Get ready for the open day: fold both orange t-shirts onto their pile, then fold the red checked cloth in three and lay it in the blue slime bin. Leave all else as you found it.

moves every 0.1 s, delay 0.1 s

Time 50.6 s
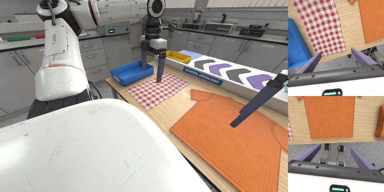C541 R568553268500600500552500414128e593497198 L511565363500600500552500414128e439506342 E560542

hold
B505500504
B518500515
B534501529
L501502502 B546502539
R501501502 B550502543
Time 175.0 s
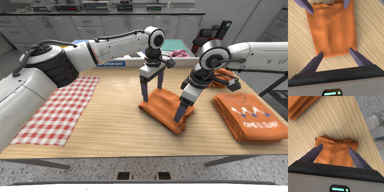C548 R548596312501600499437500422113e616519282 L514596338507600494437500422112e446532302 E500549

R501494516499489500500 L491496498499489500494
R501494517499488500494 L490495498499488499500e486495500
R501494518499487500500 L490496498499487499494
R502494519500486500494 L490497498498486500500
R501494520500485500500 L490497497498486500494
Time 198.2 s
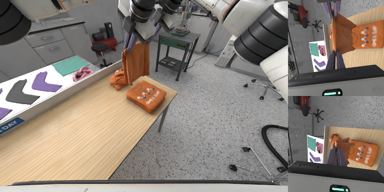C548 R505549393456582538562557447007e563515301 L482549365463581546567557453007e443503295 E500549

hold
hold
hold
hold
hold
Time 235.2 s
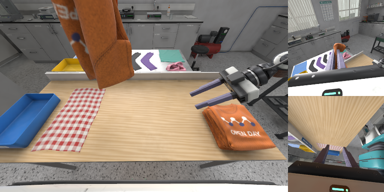C548 R556581315423564499501500400058e639536248 L475463330540531586591500458009e392492264 E500549

hold
hold
hold
hold
hold
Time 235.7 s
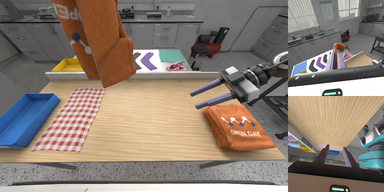C548 R556581315423564499501500400058e639536248 L475463330540531586591500458009e392492264 E500549

hold
hold
hold
hold
hold
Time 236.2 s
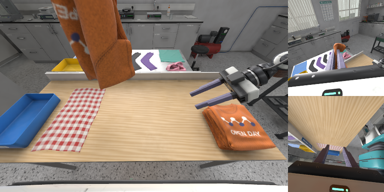C548 R556581315423564499501500400058e639536248 L475463330540531586591500458009e392492264 E500549

hold
hold
hold
hold
hold
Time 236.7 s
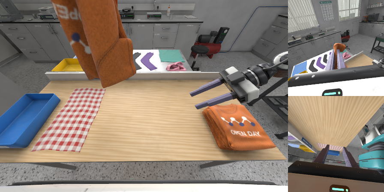C548 R556581315423564499501500400058e639536248 L475463330540531586591500458009e392492264 E500549

hold
hold
hold
hold
E500496
E500476
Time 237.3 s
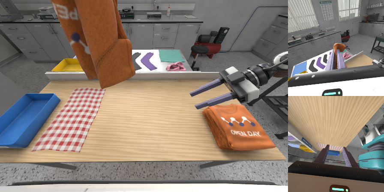C548 R556581315423564499501500400058e639536247 L475464330540531586591500458009e392492264 E500549

E500446
E500416
E500400
E500405
E500430
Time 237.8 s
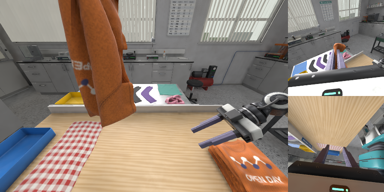C528 R555589312423564499502500400058e639544245 L474471326539531587591500459009e392500260 E500528

hold
hold
hold
hold
hold
L500499500500499500497
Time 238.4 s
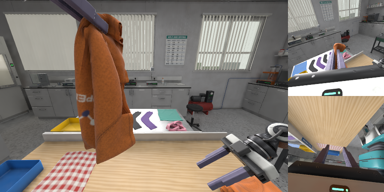C517 R555593312423564498502500400058e639548244 L474476325539531587591500459009e392505259 E500517

hold
L500500500500500500497
L500500500500500500497
L500500500500500500497
L500500500500500500497
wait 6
R498489500500500502493
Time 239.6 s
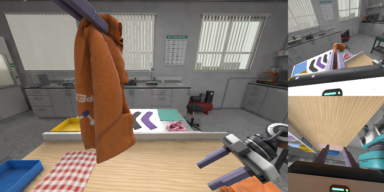C517 R555593312423564498502500400058e639548244 L474476325539531587591500459009e392505259 E500517

R496478501500500504500
R494472501500500505500
R492469502500500506500 L500500500500500500497
R490465502500500507500
R488462502500500508494
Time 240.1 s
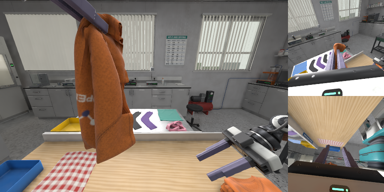C517 R553582312419559498502500400051e639547245 L474476325539531587591500459009e392505259 E500517

R486460502500500508500
R484458503500500509500
R482456504500500509500
R480456504500500509500e496492510
R479457504500500510500
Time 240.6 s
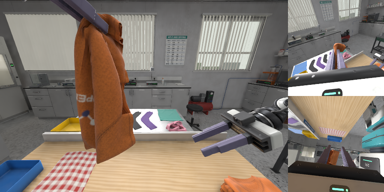C517 R545559313411545498502500400045e637545249 L474476325539531587591500459009e392505259 E500517

R478457504500500510500
R476458504500500510500
R475460504500500509500
R474463505500500509500
R473464505500500509500
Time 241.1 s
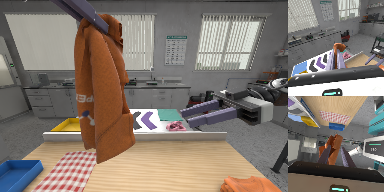C517 R532536315404529498502500400045e634542257 L474476325539531587591500459009e392505259 E500517

R473467505500500508500 L500499500500500499497
R473470505500500507500e490490515
R474473505500501507500e490491514 L500500500500499500500
R476476504500501507500
R479480504500500506500 L500500499500500500497
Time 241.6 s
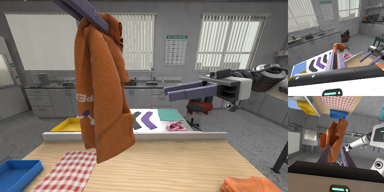C517 R517518318401515498502500400045e628537266 L474476325539531587591500459009e392505259 E500517

R483484504500500505500 L500500500500500500497
R490491502
R497497500
hold
hold
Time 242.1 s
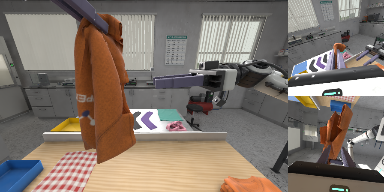C517 R509511319400509498502500400045e624536271 L474476325539531587591500459009e392505259 E500517

hold
hold
hold
hold
hold
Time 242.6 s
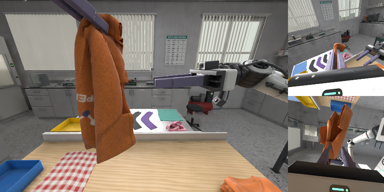C517 R509511319400509498502500400045e624536271 L474476325539531587591500459009e392505259 E500517

hold
hold
hold
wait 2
R496500508500498500504
R492499516500495500500
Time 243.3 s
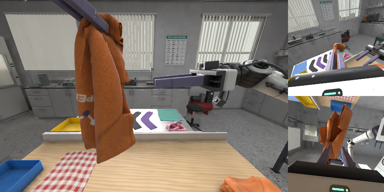C517 R509511319400509498502500400045e624536271 L474476325539531587591500459009e392505259 E500517

R487500520500493500500
R484499522501493500500
R482498519501492500500 L500500499500500500497
R479499515500492500500 L500500499500500500497
R477500510500494500500
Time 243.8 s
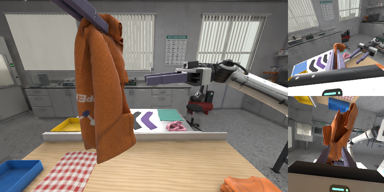C517 R502510329402509485515501401049e609535284 L474476325539531587591500459009e392505259 E500517

R476500505500496500500
R477500501500498500500 L500499500
R477500498e488496506
R479500497e492495503
R483499496
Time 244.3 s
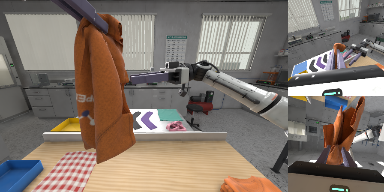C517 R489511331403509477523500403049e597534292 L474476325539531587591500459009e392505259 E500517

R491499497
hold
R501500501
hold
hold
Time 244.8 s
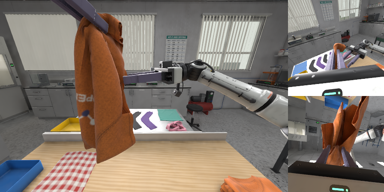C517 R484510330403509478522500403049e595533292 L474476325539531587591500459009e392505259 E500517

hold
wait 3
R498500500500500500492
R496500499
R496499499
R497499499
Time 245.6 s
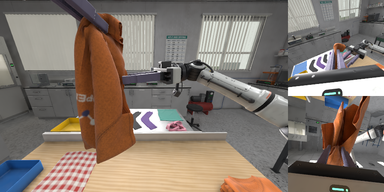C517 R483510330403509478522500403040e595533293 L474476325539531587591500459009e392505259 E500517

R498500500500500500492
hold
R500500500500500500492
hold
R500500500500500500492
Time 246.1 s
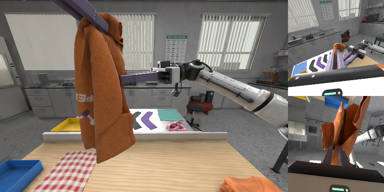C517 R483510330403509478523500403025e594533293 L474476325539531587591500459009e392505259 E500517

R500500500
R500500500500500500493
hold
R500500500500500500497
hold
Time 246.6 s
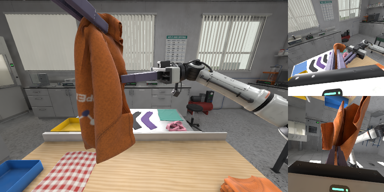C517 R483510330403509478522500403004e594533293 L474476325539531587591500459009e392505259 E500517

R500500500500500500497
hold
hold
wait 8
R506498500501501497500 L500505500499501500500
R512496500502503495500 L500511500498503501500
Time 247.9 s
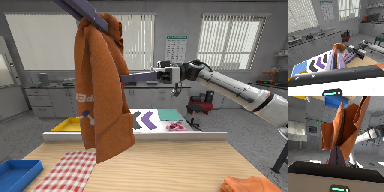C517 R483510330403509478523500403003e594533293 L474476325539531587591500459009e392505259 E500517

R516495499503505493500 L500515499497505502500
R517493499503506491500 L500517499496506502500
R518491499503506490500 L501519500495506503500
R519489499503507489500 L501521500495506503500
R519488499504507489500 L501522500495507503500
